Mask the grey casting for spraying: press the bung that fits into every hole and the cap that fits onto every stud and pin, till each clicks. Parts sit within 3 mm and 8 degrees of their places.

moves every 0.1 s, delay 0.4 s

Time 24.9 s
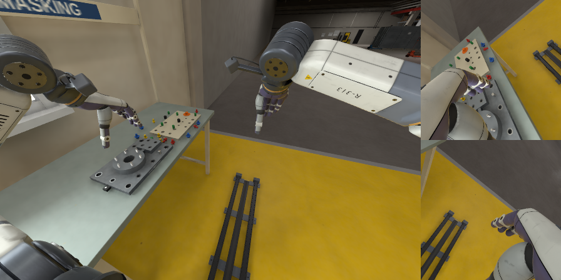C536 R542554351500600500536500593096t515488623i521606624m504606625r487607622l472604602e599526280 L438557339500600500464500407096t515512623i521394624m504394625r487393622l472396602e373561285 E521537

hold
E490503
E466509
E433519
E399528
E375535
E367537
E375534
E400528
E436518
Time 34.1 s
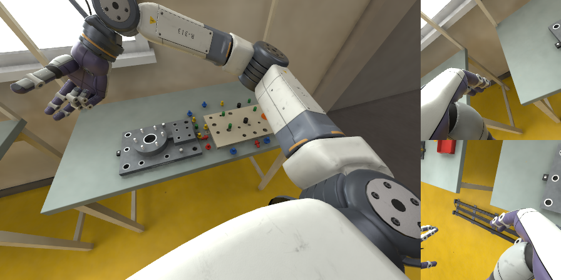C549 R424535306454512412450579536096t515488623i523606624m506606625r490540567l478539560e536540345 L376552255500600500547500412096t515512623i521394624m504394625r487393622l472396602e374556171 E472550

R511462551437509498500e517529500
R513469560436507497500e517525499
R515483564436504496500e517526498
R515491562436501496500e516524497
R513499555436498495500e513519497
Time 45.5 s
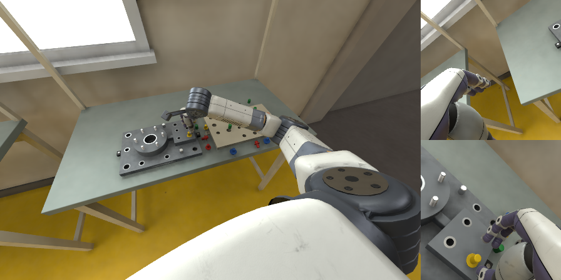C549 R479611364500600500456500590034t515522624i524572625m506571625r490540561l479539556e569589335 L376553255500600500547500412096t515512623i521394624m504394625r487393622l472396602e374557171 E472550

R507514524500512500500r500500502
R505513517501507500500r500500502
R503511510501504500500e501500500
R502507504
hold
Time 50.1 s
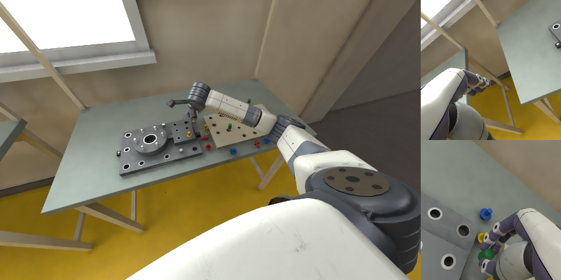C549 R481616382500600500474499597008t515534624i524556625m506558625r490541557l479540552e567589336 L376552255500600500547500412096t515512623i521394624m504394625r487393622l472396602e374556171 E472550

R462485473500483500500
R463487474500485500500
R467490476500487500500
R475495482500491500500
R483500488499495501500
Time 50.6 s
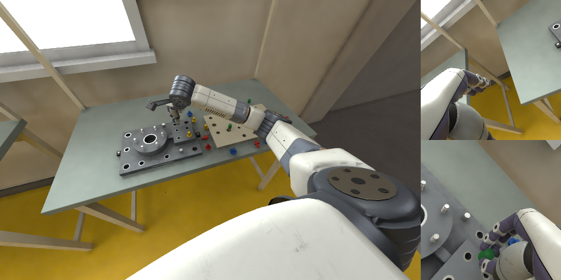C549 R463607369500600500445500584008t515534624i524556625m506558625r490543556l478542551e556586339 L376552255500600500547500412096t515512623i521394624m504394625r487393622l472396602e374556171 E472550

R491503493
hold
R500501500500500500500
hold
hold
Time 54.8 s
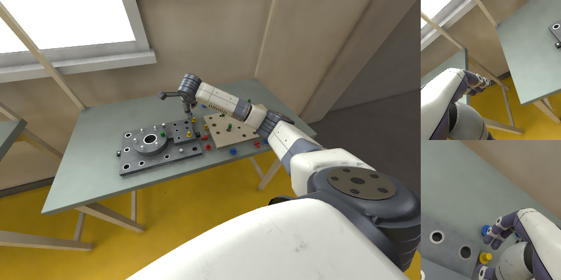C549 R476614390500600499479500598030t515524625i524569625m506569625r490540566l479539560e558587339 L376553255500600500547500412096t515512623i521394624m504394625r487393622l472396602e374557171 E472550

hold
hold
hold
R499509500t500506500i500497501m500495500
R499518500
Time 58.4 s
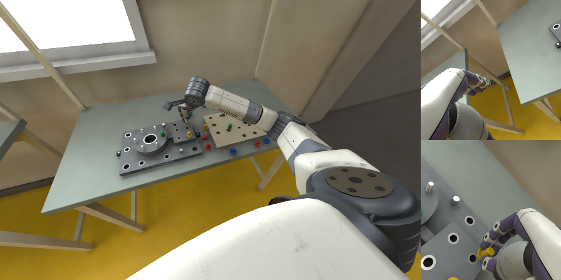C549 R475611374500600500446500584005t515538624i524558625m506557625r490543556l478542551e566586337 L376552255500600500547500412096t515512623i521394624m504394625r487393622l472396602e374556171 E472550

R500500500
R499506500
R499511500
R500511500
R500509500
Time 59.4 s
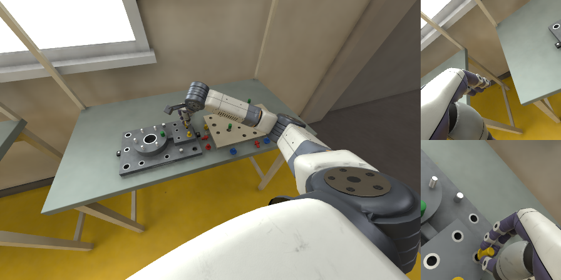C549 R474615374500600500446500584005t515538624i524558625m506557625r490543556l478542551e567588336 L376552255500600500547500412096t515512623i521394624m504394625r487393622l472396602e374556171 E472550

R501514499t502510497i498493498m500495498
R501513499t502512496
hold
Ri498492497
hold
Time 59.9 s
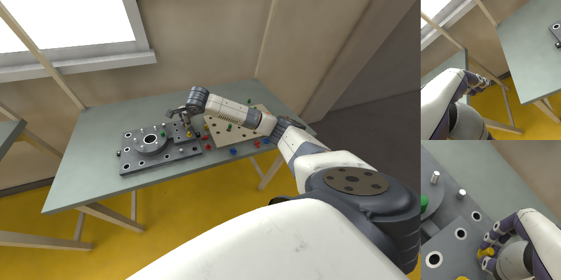C549 R474618374499600501446499584005t515538624i524558625m506556624r490543556l478542551e567590336 L376552255500600500547500412096t515512623i521394624m504394625r487393622l472396602e374557171 E472550

hold
R501505499t501506498i499496499m500498499
R500502499t500501500i501500500m500500501
R500501500t500498500i500502500m500502500
R500499500t500496500i500504500m500504500
R500494499t500489500i499511500m500512500r500499502l500499501
R501487500t500489500i500511500m500513501r500497503l501497503
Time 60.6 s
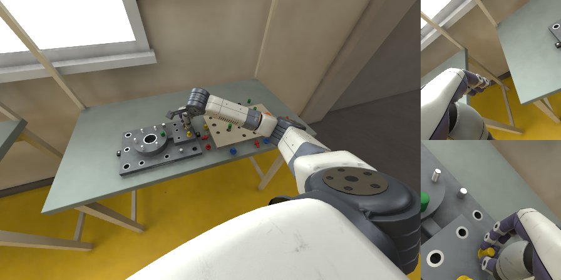C549 R474619374499600501446499584005t515537624i524558626m506556624r490543556l478542551e568590335 L376552255500600500547500412096t515512623i521394624m504394625r487393622l472396602e374557171 E472550

R506478502i500506500m500508501r500498506l501498505
R514475505t500497500m500502501r500499504
R529487510i500499500l500500502e526487499
R542503514r500500502l500500502
R544514515
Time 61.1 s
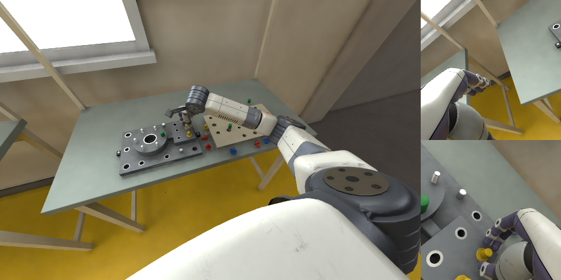C549 R475617373500600500446500584025t515527624i524568625m506567624r490541558l478540552e567589336 L376552255500600500547500412096t515512623i521394624m504394625r487393622l472396602e374556171 E472550

R536514513r500500502l500500502
R524514508r500500502
R512512504r500500502l501500502
R504507502r500500502
R501503501
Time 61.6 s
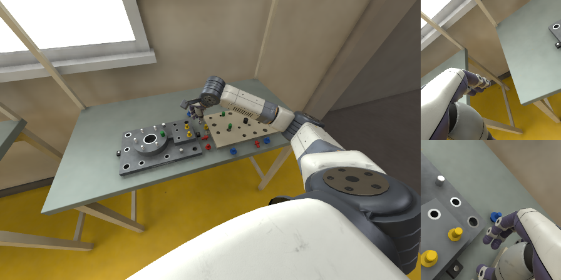C549 R489613378500600500446500584030t515524624i524569625m506569625r490540563l478539557e580584334 L376552255500600500547500412096t515512623i521394624m504394625r487393622l472396602e374556171 E472550

hold
hold
hold
R500509500t500505500i500495500m500495500
R500518500
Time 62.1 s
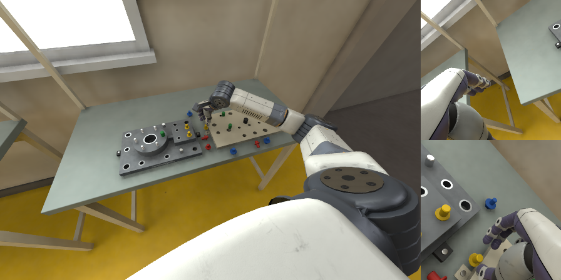C549 R496618381500600500446500584030t515524624i524569625m506569625r490540566l479539559e586584331 L376552255500600500547500412096t515512623i521394624m504394625r487393622l472396602e374556171 E472550

R500521499t500504500i500494500m500495500
R500517500t500504500i500494500m500495500
R500512500t500504500i500494500m500495500
R500508500t500504500i500494500m500495500
Rt500504500m500495500
Rt500504500
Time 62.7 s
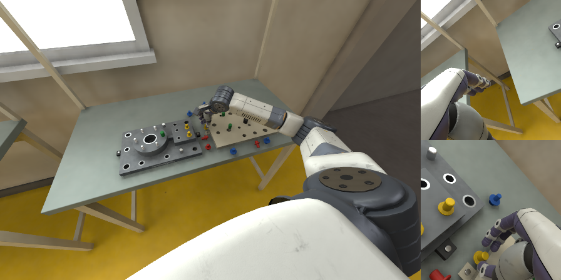C549 R496623381500600500446500584020t515529624i524564626m506564625r490540566l479539559e587586330 L376552255500600500547500412096t515512623i521394624m504394625r487393622l472396602e374556171 E472550

Rm500499500
Rt500505499i499497499m500498499
Rt500510496i499494498m500495497r500500497l500500498
Rt501512496i499493498m499493497
Rt500508497i499496498m499495497r500500497l501500497
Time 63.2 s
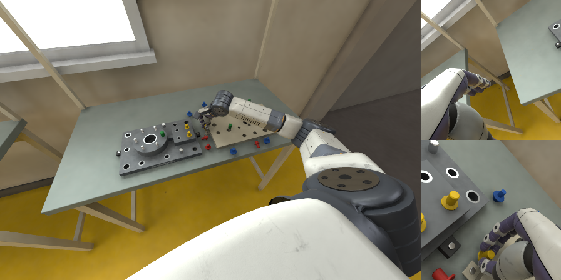C549 R496627381500600500446500584008t515534625i524556626m506558626r490540566l479539559e586588329 L376552255500600500547500412096t515512623i521394624m504394625r487393622l472396602e374556171 E472550

Rt500507498i499497499r500500497
Ri499498499m500495498r500500497l501501497
R500497500r500500497
R500492500t501508498i499497499m500494498r500500497l500500498
R497484499r500501497l500500498
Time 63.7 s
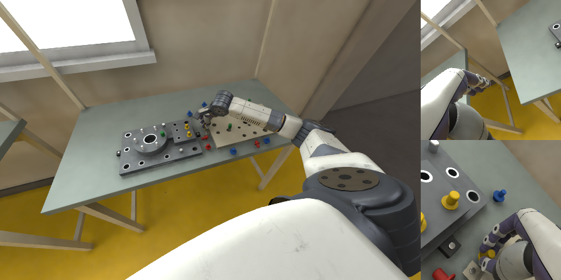C549 R496627381500600500446500584004t515536624i524553625m506557625r490540563l479539557e587588329 L376552255500600500547500412096t515512623i521394624m504394625r487393622l472396602e374556171 E472550

R493477497500499500500
R485471495500497500500
R476468492500496500500t500508498r499501499l500501499
R467470489500495500500
R461474487500493500500e467494515
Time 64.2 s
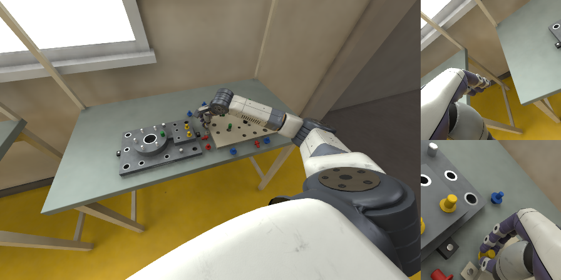C549 R496624381500600500446500584004t516536624i523554625m506557625r490540558l479540553e586587329 L376552255500600500547500412096t515512623i521394624m504394625r487393622l472396602e374556171 E472550

R458482486500493499500t499506498i500497499m500495498r500501499l500501499
R457491486500494500500i500498499
R458499486500494500500t499505498m500496498r500501500
R464506488500495500500i500499500l500500501
R474509491500497500500r500500501
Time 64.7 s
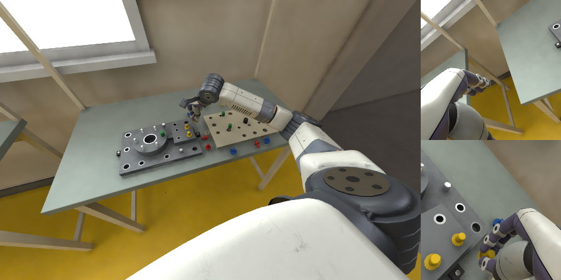C549 R483609376500600500439500579004t516536624i523554625m506557625r490541557l479541552e575584336 L376552255500600500547500412096t515512623i521394624m504394625r487393622l472396602e374556171 E472550

R484511495t500508498i499497500m500495498
R493508498i499497499l501500500
Rm500494498r500501499
Rt500507498m500495498l500500499
Rt499506498i500498499
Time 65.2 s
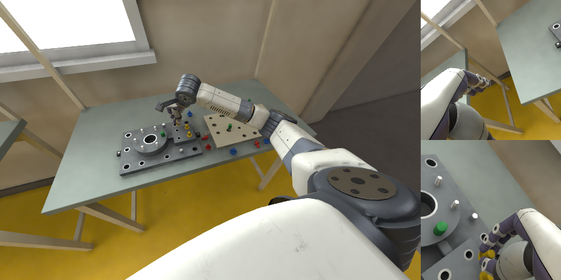C549 R464609370501600500432500573005t515536624i524554625m506557625r490542557l478542552e559586339 L376553255500600500547500412096t515512623i521394624m504394625r487393622l472396602e374557171 E472550

R500500500t499505498m500496498r500500501l500500501
R500501500i500499500r500499501
R499505501m500495498r500499502l501499502
R499510501t500507499l501499501
R499511501t500507498i499498499r499500500l501500500
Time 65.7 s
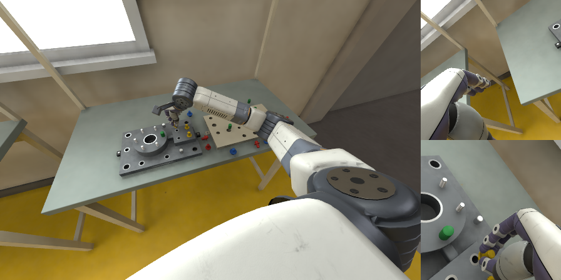C549 R462611369500600500432500573005t515536624i524553625m506557626r490543556l478542551e557587338 L376553255500600500547500412096t515512623i521394624m504394625r487393622l472396602e374557171 E472550

R500509500
R500507500t500505498i499499499r500500499
R500508500i500499500m499496498
R500509500m499495498r500500501
R500510499t500507498i500498499m500494497r500500501
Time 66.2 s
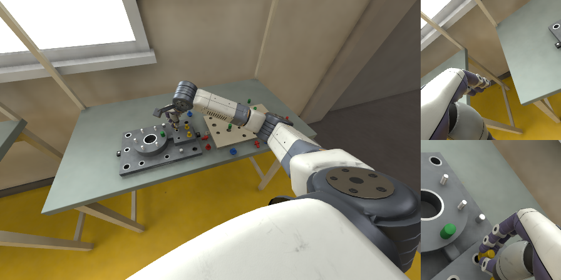C549 R462614370500600500432500573005t515536624i524553625m507557626r490542558l479541553e557588338 L376553255500600500547500412096t515512623i521394624m504394625r487393622l472396602e374557171 E472550

R501512499t500509498i499497499r500501499l500500499
R501514499t501510497i499496498m500493497r500501498
R501513499t501513496i498495498m499493497
Rr500500499l500501499
hold
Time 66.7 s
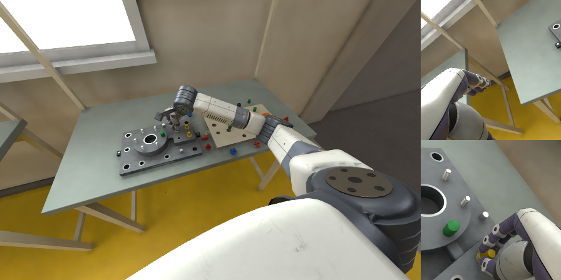C549 R462618370500600500432500573004t515536624i524553625m506557625r490542559l479541553e558590337 L376553255500600500547500412096t515512623i521394624m504394625r487393622l472396602e374557171 E472550

hold
R501505500t501510497i499496499m500495498
R501502500t500503499i500499499m500498499
R501501500t500499500i500501500m500501500
R501499500t500497500i500503500m500503500
R501494500t500495500i500505500m500505500
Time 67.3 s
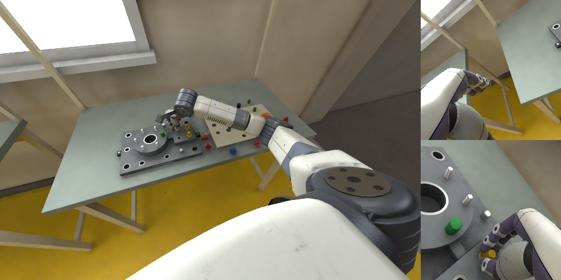C549 R461619370499600501432499573004t515536624i523553625m506556624r490543556l478542551e558591337 L376553255500600500547500412096t515512623i521394624m504394625r487393622l472396602e374557171 E472550

R501488501t500489500i500516500m500512500r500499502l500499501
R502480506t500492500i500515500m500510500r500498507l501497503e500487507
R503476513i500509500m501506501r500498506l501498506
R508481527i500501500r500499503l500500504
R512492539r500500502l500500503
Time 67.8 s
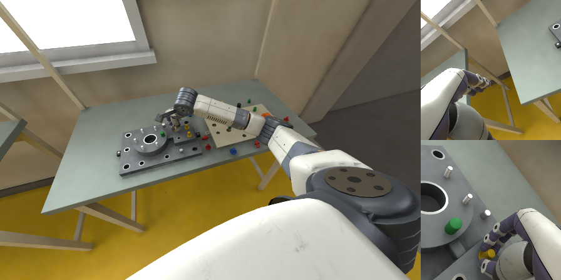C549 R462619369500600500432500573011t515533624i524556625m506560625r490543556l478542551e558590337 L376553255500600500547500412096t515512623i521394624m504394625r487393622l472396602e374557171 E472550

R514501547m500499500r500500502
R514506549r500500502l500500502
R514509547r500500502
R513510545
R511511539
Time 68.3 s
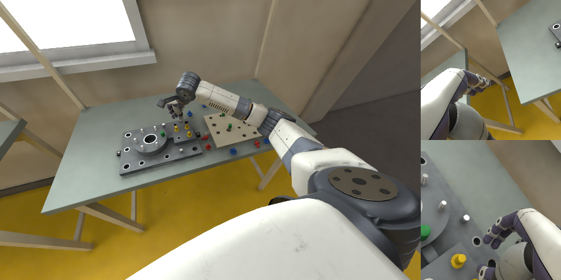C549 R465610379500600500432500573030t515525624i524569625m507570625r490540563l478540557e558584340 L376552255500600500547500412096t515512623i521394624m504394625r487393622l472396602e374556171 E472550

R510512533l501499501
R507511522
R504509512
R501506505
hold
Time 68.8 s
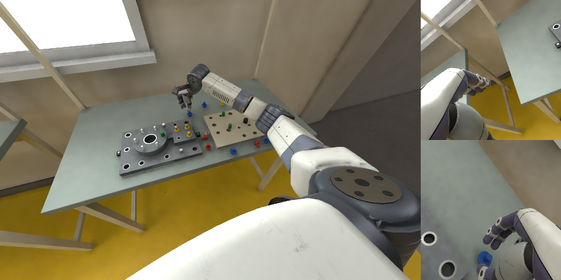C549 R472614402500600499432501573029t515525624i524569625m506569625r490540566l478540559e556582341 L376552255500600500547500412096t515512623i521394624m504394625r487393622l472396602e374556171 E472550

R500500500
hold
hold
R500509500t500504500i500496500m500495500
R500518500
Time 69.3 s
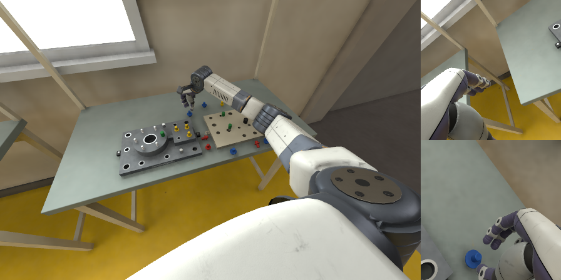C549 R474618409500600500432500573029t515525624i524569625m506569625r490540566l479539560e554582341 L376552255500600500547500412096t515512623i521394624m504394625r487393622l472396602e374556171 E472550

R500522500t500504500i500496500m500495500
R500517500t500503500i500496500m500495500
R500512500t500503500i500496500m500495500
R500507500t500503500i500496500m500495500
Rt500503500i500496500m500496500
Rt500504500i500496500m500497500
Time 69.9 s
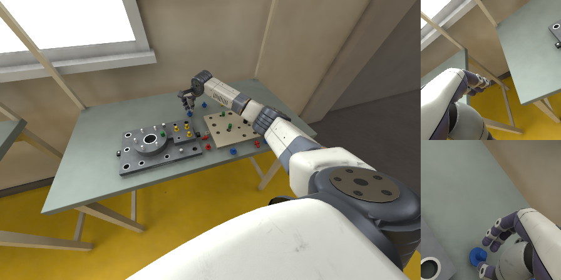C549 R474623409500600500432500573021t515528624i524565625m506564625r490540566l479539560e554584340 L376552255500600500547500412096t515512623i521394624m504394625r487393622l472396602e374556171 E472550

Rt500504500i500496500
Rt500504500
Rt500501500i500499500m500498500
Rt500506498i499497499m500496498r500500499l500500499
Rt501511496i499494498m499494497r500500497l500500497
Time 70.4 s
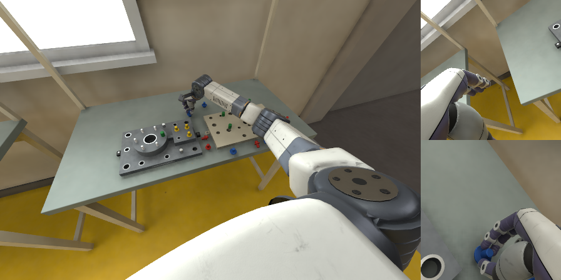C549 R474627409500600500432500573010t515533624i524559625m506557626r490540566l479539560e554585340 L376552255500600500547500412096t515512623i521394624m504394625r487393622l472396602e374556171 E472550

Rt501513496m499494497l501500497
Rt501513496i498492497m499494498r500500497
R500498500m500495498r500500497l501501498
R500493500i498491497l500500498
R499485497t501511496m500497499r500500497l500500498
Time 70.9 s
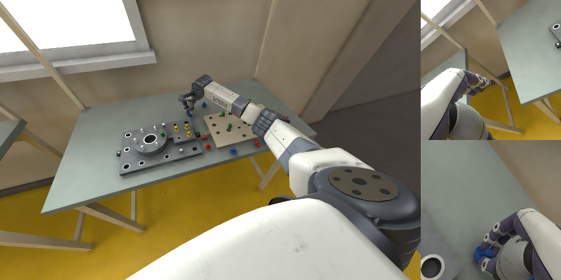C549 R474627409500600500432500573005t515536624i524557626m506554625r490540564l479539557e554585339 L376552255500600500547500412096t515512623i521394624m504394625r487393622l472396602e374556171 E472550

R499478493t501508497i499492497m500499499l500500498
R498476483t500506498i499494498m501500500r500501497l500501498
R496480470l500501498e515496500
R494487462i498494498
R495493464t501508498m500498500r499501499l500501499
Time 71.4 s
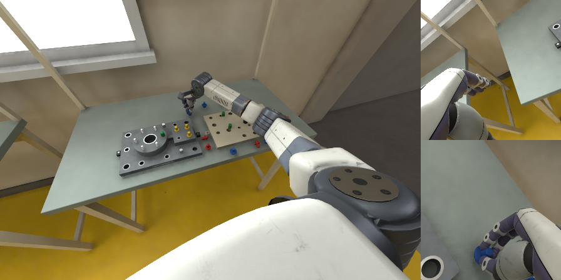C550 R473623408500600500432500573003t515537624i524557626m506552624r490540560l479539554e554585340 L376552255500600500547500412096t515512623i521394624m504394625r487393622l472396602e374556171 E472550

R496498472i498493498
R498504483t501509497i498492497m499498499r500501499l500501499
R498506492t501508498i498494498r500501499
R499504497t501504499i499496498m500501500
Rr500500501l501500501
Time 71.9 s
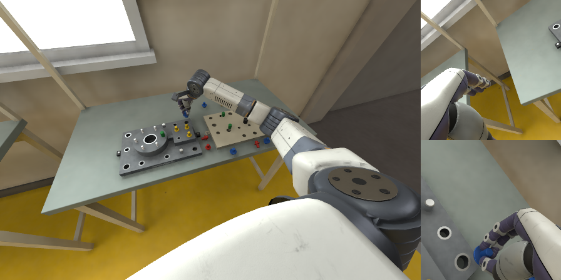C549 R471615393500600501432500574004t515536624i524557626m507553625r490541557l478541552e560584340 L376553255500600500547500412096t515512623i521394624m504394625r487393622l472396602e374557171 E472550

Rr500500502l501499502
Ri498494498
R500501501t500506498m500499500
R501505501
R501510501i499493498
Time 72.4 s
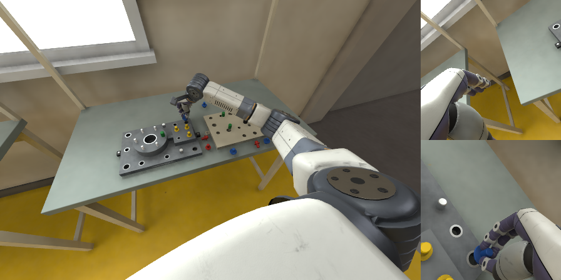C549 R471617390500600500432500573005t515536624i524557625m506553625r490542557l479542552e562585339 L376553255500600500547500412096t515512623i521394624m504394625r487393622l472396602e374557171 E472550

R501512501t501506498r500500499
R500509501l500500499
R500507500
R500507500
R500509500
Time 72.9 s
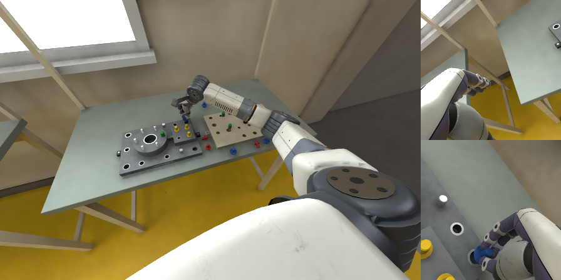C549 R471620390500600500432500573004t515536624i524557626m506553625r490542558l479541553e562586338 L376553255500600500547500412096t515512623i521394624m504394625r487393622l472396602e374557171 E472550

R500511500t501505499i498495498m500501500l500500501
R500513500
R501514500t501507498i499494498m501500500
R501513500t502510497i499493498m500499500l500501499
Rt502511497m500498500r500501499
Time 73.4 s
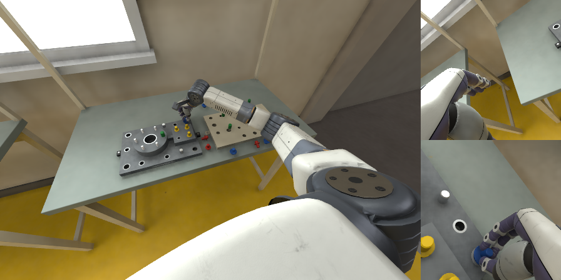C549 R471623390500600500432500573004t515536624i524557626m506553625r490542557l479541552e562588338 L376553255500600500547500412096t515512623i521394624m504394625r487393622l472396602e374557171 E472550

Ri498492497
Rt502510497i498493497
Rt502509498i498493498m500499500r499500499l500500499
R501508500t501504499i499497499
R501504500t501500500i501500500m500499500r500500501l500500501
R501502500t500498500i500502500m500502500r501500501l500500501
R500500500t500496500i500504500m500505500
R501496500t500490500i501511500m500515500r500500502l500500501
